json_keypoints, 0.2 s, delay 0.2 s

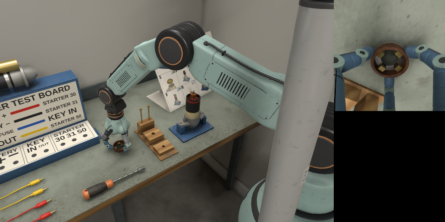R 563 231 21, 0 0 -100, 99 12 0, 53, tips 0 -34 146, 31 17 146, -30 17 146. Base. Camera -173 501 744, 67 -45 -59, -56 -83 -1
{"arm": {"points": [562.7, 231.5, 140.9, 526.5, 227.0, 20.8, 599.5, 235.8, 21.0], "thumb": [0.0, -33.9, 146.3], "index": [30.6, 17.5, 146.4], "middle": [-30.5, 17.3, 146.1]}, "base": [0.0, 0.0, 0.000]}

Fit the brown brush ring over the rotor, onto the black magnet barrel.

{"arm": {"points": [561.8, 224.3, 194.1, 532.9, 220.3, 74.0, 591.3, 227.9, 74.2], "thumb": [0.0, -21.3, 142.5], "index": [13.4, 7.2, 140.7], "middle": [-13.9, 8.1, 140.4]}, "base": [0.1, 0.1, 0.000]}
